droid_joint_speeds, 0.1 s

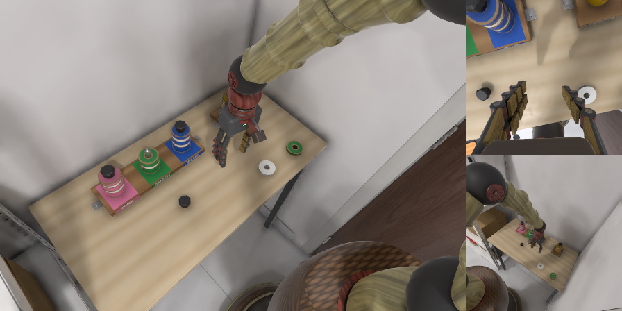R joints -11 12 39 97 1 32 -1, 526 103 105, 0 1 -100, 19 -98 -1, 65. Torso joints 255. Base. Camera 113 351 793, 48 -30 -82, -37 -92 12

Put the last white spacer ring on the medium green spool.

[0.44, -0.09, 0.10, 0.17, 0.00, -0.18, -0.44, 0.51, 0.000, 0.000, 0.000, 0.00]
